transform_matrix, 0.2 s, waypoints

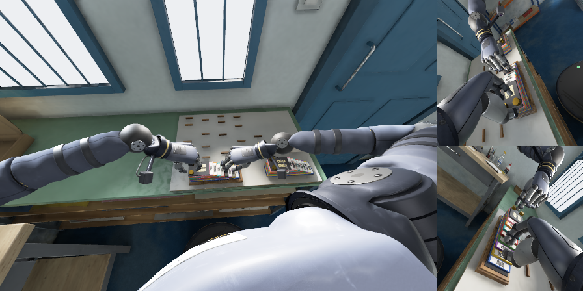R 336 -172 63, 12 32 -94, 31 89 34, 16, tips 15 32 124, 24 62 125, 6 62 126, -10 40 66, -21 39 59. L 371 -26 113, 0 0 -100, 19 98 0, 16, tips 15 -25 124, 15 -69 125, 6 -43 74, -10 -40 66, -21 -39 60. Base. Head -23 55. Camera 116 -28 599, 53 -22 -82, -39 -92 0
right matrix: -0.944 0.309 0.120 0.336 0.331 0.888 0.320 -0.172 -0.007 0.342 -0.940 0.063; gripper: 0.016; thumb: 0.015 0.032 0.124; index: 0.024 0.062 0.125; middle: 0.006 0.062 0.126; ring: -0.010 0.040 0.066; little: -0.021 0.039 0.059
left matrix: -0.982 0.188 -0.001 0.371 0.188 0.982 -0.005 -0.026 0.000 -0.005 -1.000 0.113; gripper: 0.016; thumb: 0.015 -0.025 0.124; index: 0.015 -0.069 0.125; middle: 0.006 -0.043 0.074; ring: -0.010 -0.040 0.066; little: -0.021 -0.039 0.060
base: 0.000 0.000 0.000
head: -0.399 0.958

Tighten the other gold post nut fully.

right matrix: -0.944 0.311 0.113 0.336 0.331 0.890 0.314 -0.173 -0.003 0.334 -0.943 0.059; gripper: 0.017; thumb: 0.015 0.031 0.125; middle: 0.007 0.065 0.128
left matrix: -0.982 0.188 -0.001 0.372 0.188 0.982 -0.005 -0.026 0.001 -0.005 -1.000 0.112; gripper: 0.011; thumb: 0.015 -0.028 0.124; index: 0.015 -0.065 0.125; middle: 0.006 -0.043 0.075; little: -0.021 -0.039 0.059
